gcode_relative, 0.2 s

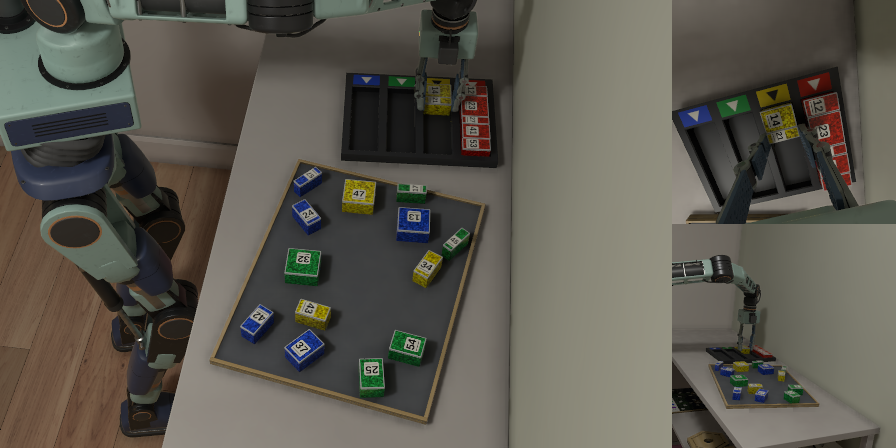R 636 -78 46, 0 0 -100, 96 -29 0, 49. Base. Camera 113 -1249 1288, 17 59 -79, 97 -25 2

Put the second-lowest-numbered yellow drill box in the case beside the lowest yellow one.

G91 G1 X0.7 Y-0.4 Z-0.6 A0.0 B0.0 C0.0 S43.3
